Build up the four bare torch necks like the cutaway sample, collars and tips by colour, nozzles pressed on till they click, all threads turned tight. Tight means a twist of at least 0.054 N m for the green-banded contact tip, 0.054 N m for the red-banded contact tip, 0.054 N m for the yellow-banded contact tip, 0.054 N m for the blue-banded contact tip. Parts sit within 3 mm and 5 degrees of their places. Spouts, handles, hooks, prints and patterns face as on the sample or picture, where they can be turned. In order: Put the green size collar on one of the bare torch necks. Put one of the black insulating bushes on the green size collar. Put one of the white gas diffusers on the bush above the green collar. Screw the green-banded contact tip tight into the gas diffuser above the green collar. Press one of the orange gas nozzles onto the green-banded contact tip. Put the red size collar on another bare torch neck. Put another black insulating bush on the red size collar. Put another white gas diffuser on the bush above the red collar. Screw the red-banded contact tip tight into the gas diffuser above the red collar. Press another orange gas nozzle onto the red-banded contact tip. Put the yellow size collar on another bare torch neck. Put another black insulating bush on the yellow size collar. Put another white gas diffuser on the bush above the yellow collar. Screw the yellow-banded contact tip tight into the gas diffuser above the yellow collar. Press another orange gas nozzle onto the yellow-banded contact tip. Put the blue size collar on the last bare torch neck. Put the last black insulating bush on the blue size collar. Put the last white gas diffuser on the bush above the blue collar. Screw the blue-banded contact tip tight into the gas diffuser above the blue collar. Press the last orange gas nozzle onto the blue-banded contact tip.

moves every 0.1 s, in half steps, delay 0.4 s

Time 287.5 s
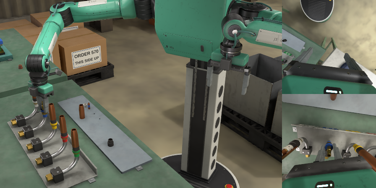C528 R391702579499600499577500437026e403622669 L568646519500600501585500447110e660608512

hold
R502498502
hold
hold
hold
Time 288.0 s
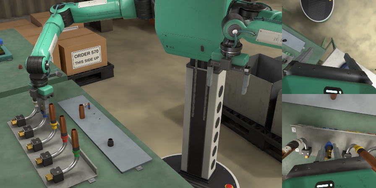C528 R391703579499600499577500437026e403622669 L568646519500600501585500447110e660608512

R500498502500500500510
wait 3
R502494500
R502486500
R502468500
